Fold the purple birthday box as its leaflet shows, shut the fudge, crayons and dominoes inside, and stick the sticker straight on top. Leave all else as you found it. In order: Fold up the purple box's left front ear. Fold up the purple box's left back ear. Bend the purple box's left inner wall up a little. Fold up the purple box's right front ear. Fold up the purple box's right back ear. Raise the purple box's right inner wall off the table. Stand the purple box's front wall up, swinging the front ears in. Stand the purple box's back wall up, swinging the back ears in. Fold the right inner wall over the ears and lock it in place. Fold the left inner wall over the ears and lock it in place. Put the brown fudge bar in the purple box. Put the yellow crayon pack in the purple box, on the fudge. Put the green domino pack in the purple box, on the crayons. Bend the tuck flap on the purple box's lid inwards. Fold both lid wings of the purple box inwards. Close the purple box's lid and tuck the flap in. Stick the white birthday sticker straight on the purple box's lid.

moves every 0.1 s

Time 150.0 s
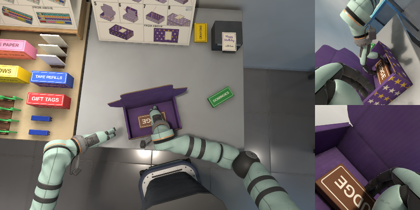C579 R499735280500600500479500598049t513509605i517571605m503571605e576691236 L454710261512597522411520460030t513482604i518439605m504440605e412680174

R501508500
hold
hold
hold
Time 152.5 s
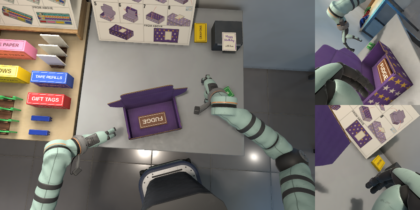C579 R548713308499600499495501600071t513498605i517581605m504581605e609682240 L454710261512597521411520460030t513482604i518439605m504440605e412680174

R502500546501503500500
R503500546501503500500
R503500546501503500500
R502500546501503500500
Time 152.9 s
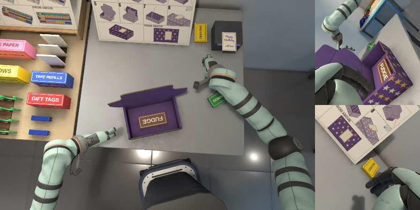C579 R550714329499600498500502600071t513498605i517581605m504581605e600675250 L454710261512597522411520460030t513482604i518439605m504440605e412680174

R502500543501503500500
R501499525
R500498507
hold
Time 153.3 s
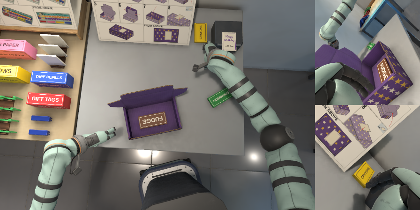C579 R550715341499600499502501600071t513498605i517581605m504581605e592669256 L454710261512597521411520460030t513482604i518439605m504440605e412680174

hold
hold
R501499499
R503499498501501500500 B500500502
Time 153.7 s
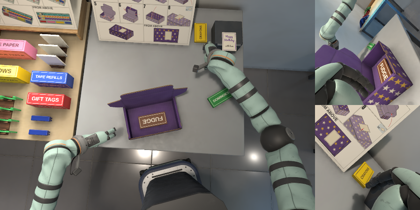C579 R551715341499600499502501600071t513498605i517581605m504581605e592669256 L454710261512597521411520460030t513482604i518439605m504440605e412680174

R505498498 B501500504
R507498497500501500500 B501500505
R509499497 B501500506
R510498496500502500500 B501500508
